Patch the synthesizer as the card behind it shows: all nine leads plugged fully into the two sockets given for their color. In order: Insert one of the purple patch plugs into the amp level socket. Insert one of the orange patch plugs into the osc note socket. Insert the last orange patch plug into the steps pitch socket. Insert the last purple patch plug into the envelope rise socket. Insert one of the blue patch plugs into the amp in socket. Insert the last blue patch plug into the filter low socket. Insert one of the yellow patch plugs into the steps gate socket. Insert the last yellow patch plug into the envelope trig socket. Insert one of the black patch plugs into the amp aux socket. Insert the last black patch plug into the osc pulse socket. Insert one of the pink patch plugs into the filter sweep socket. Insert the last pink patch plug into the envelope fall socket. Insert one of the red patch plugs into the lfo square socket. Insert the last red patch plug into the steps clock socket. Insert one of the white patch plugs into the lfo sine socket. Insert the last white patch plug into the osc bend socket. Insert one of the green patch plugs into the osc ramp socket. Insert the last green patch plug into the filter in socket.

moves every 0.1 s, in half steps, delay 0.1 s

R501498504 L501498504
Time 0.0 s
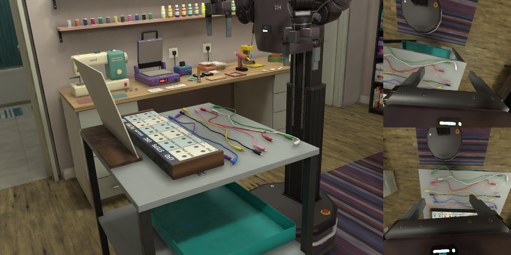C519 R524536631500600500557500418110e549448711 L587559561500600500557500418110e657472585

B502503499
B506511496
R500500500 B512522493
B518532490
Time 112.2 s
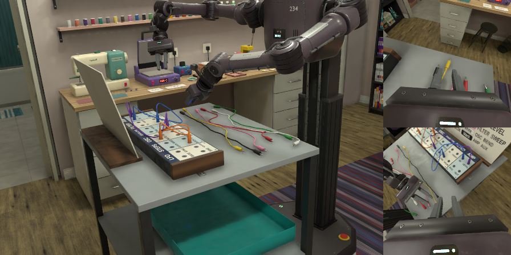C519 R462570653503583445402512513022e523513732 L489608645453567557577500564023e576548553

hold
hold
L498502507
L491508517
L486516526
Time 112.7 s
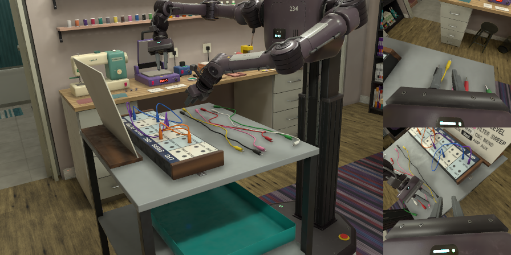C519 R462570653503583445402512513022e523513732 L488608645452567557577500564023e575548554

L482524530
L483530526
L488530519499500501500
L494520508
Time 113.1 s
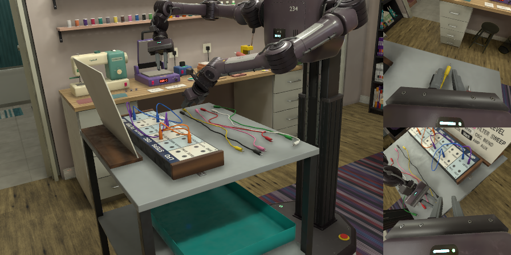C519 R462570653503583445402512513022e523513732 L484614652453567557577500564023e572550563

L500510503
hold
hold
hold
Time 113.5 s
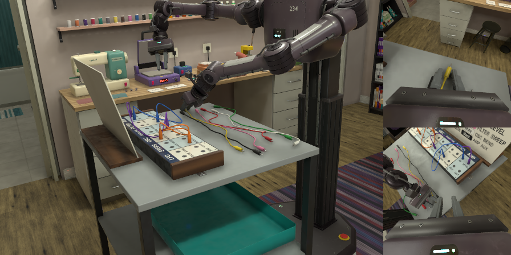C519 R462570653503583445402512513022e523513732 L483617653452567557577500564023e572551566

L501498499500500500477
hold
L503498500
hold
hold
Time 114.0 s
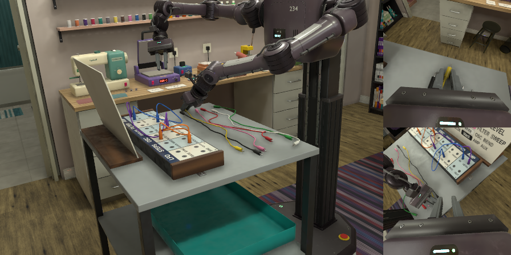C519 R462570653503583445402512513022e523513732 L482617653452567557577500564012e572551566

hold
hold
hold
L507490496
L509480492501498499500
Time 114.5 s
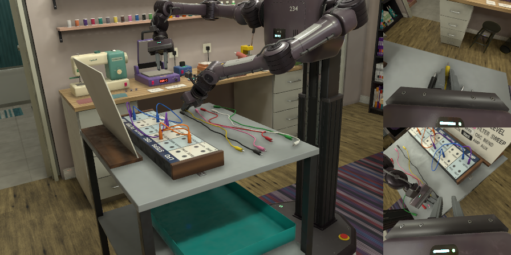C519 R462570653503583445402512513022e523513732 L483617653453567557577500564009e572551566

L515458484503490494500
L521438476509478486500
L527422464517458474500
L531416453524440462500
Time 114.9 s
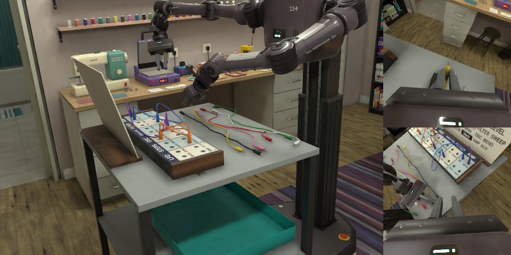C519 R462570653503583445402512513022e523513732 L486607649451568554567491573009e573549559

L531420442530426456500e522520474
L529428431533418456500e522526483
L528438421535414458500e522526485
L527450411537412461500
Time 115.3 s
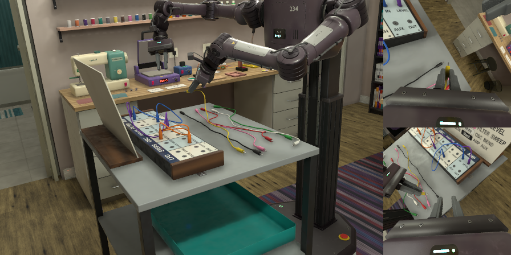C519 R462570653503583445402512513022e523513732 L492590635446573541510457590009e579553551

L523464403540410464500
L522476399540410469500
L520486398541408474500e519488461
L518494397541408476500e514452436
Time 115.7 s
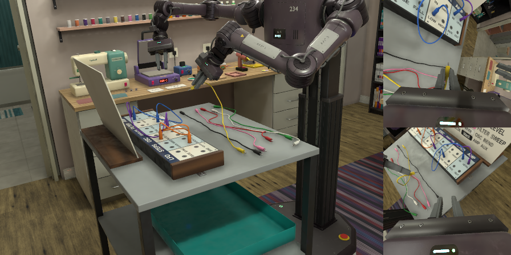C519 R462570653503583445402512513022e523514732 L497582614442577526444439556009e585559548

L515496395542408481500e516436429
L518498395543408485500e523432430
L518496395543406491500e527436438
L516494396544406495500e529448449
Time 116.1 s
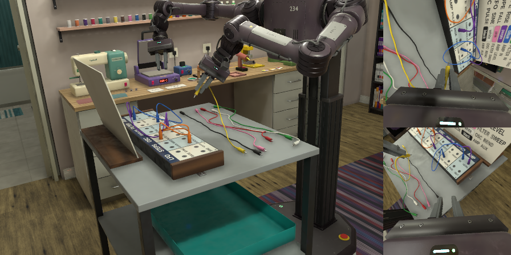C519 R462570652503583445402512513022e523513732 L500582587439579506422442475009e592543529

L515496397545406499500e530464462
L511496396544406503500e530472467
L502496395543408509500e530482473
L492496396545408513500e523500484
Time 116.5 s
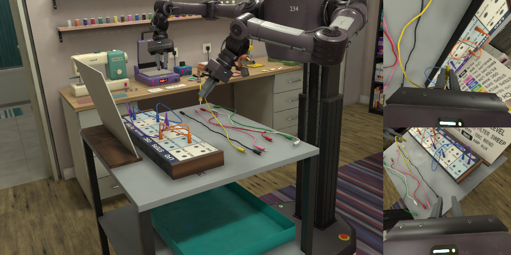C519 R462570653503583445402512513022e523513732 L502581567439578491457457420009e597538523

L475496401545410516500
L456500410542414519500
R503500500 L443514425534426520500
L439528442527440518500
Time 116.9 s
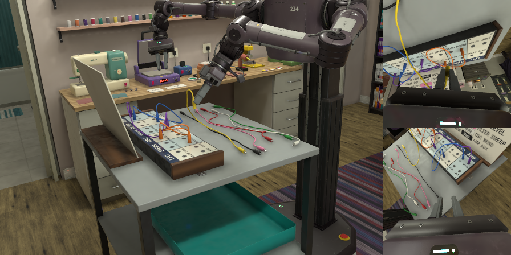C519 R462570652503583445402512513022e523513732 L494581545440576475523486404009e600539522

L457550461518462514500
L478562479508482509500
L495558494
L501544501
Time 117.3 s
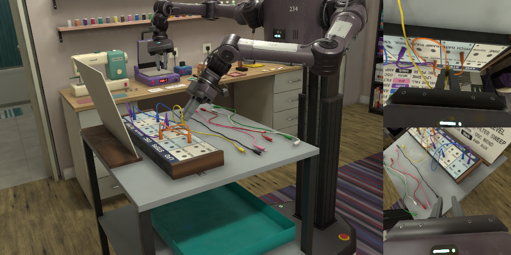C519 R462570653503583445402512513022e524513732 L486593538441574469547500412009e597545526

L503528503
L503516503500500500500
hold
L503500500
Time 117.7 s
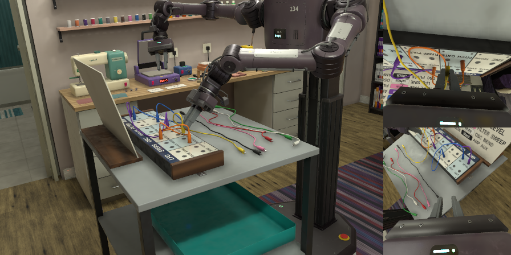C519 R462570653503583445402512513022e524513732 L486599538441574468547500412009e598548526

hold
hold
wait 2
L501500501
L501504501
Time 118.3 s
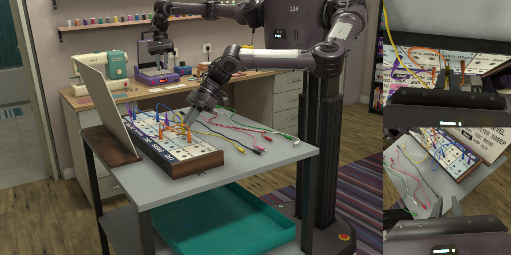C519 R462570653503583445402512513022e524513732 L486599538441574469547500412009e598548526

L501506501
L503508500
L503510500
L503510500
